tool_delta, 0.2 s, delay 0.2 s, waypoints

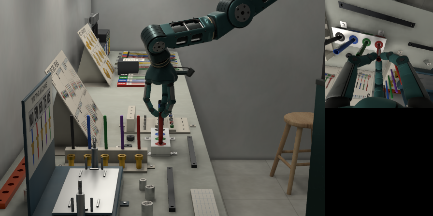R 0 427 1594, 0 100 0, -29 0 -96, 9, tips 0 -13 153, 11 7 153, -11 6 152. Base. Camera 564, 0 25 97, 100 -1 0

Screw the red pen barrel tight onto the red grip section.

R500499500500500430508t500495499i504502499m496502499 B500500500
